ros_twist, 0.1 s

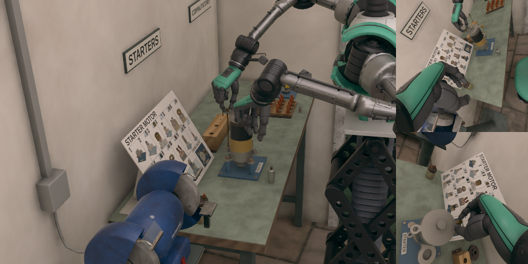R 456 -5 242, 0 -1 -100, 58 81 0, 5, tips 15 32 124, 16 62 125, 7 43 69, -10 41 61, -21 40 56. L 273 371 343, 0 -1 -100, -64 77 -1, 24, tips 15 -27 124, 23 -67 125, 6 -66 125, -10 -41 66, -21 -39 60. Base. Camera 5 1592 956, 30 -85 -44, -95 -31 -5

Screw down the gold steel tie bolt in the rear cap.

right_twist: {linear: {x: 0.004, y: 0.006, z: 0.001}, angular: {x: -0.02, y: -0.01, z: 1.34}}
right_gripper: {position: 0.005}
right_thumb: {thumb_x: 0.000, thumb_y: 0.000, thumb_z: 0.000}
right_index: {index_x: 0.000, index_y: 0.000, index_z: 0.000}
right_middle: {middle_x: 0.000, middle_y: 0.000, middle_z: 0.000}
right_ring: {ring_x: 0.000, ring_y: 0.000, ring_z: 0.000}
right_little: {little_x: 0.000, little_y: 0.000, little_z: 0.000}
left_twist: {linear: {x: 0.000, y: 0.000, z: 0.000}, angular: {x: 0.00, y: 0.00, z: 0.00}}
left_gripper: {position: 0.025}
left_thumb: {thumb_x: 0.000, thumb_y: 0.000, thumb_z: 0.000}
left_index: {index_x: 0.000, index_y: 0.000, index_z: 0.000}
left_middle: {middle_x: 0.000, middle_y: 0.000, middle_z: 0.000}
left_ring: {ring_x: 0.000, ring_y: 0.000, ring_z: 0.000}
left_little: {little_x: 0.000, little_y: 0.000, little_z: 0.000}
cmd_vel: {linear: {x: 0.000, y: 0.000}, angular: {z: 0.00}}
